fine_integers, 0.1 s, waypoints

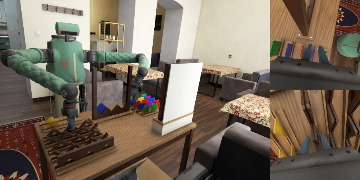R 1001 -138 46, 0 0 -100, 99 15 0, 36. L 801 360 114, 7 -50 -87, -99 -15 0, 24. Base. Camera 1874 -270 554, -81 50 -31, 50 86 8
100057,-13771,4616,-20498,-23774,-11,3587,80078,35994,11420,20822,-17873,5584,2403,0,0,0

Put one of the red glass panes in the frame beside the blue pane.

100041,-13796,4619,-20500,-23783,-19,3587,82049,38359,10760,20722,-17760,5749,2403,-14,11,6
